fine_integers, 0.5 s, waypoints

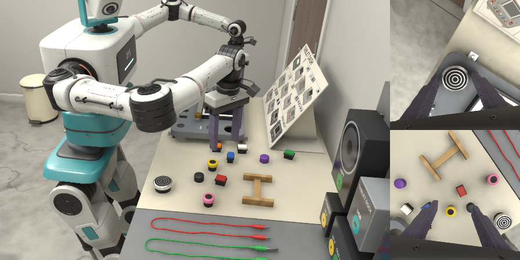R 462 -139 143, 0 0 -100, -74 -68 0, 72. L 483 425 66, 0 1 -100, 65 -76 0, 70. Base. Camera 459 -1030 720, -8 85 -52, 99 11 2
46227,-13876,14287,-28754,12652,-18,7198,48280,42545,6604,-29455,-10801,-45,7018,0,0,0

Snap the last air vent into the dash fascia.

35065,-18468,10873,-28577,12965,71,7197,46231,43772,13813,-29502,-10821,60,7019,2,0,2
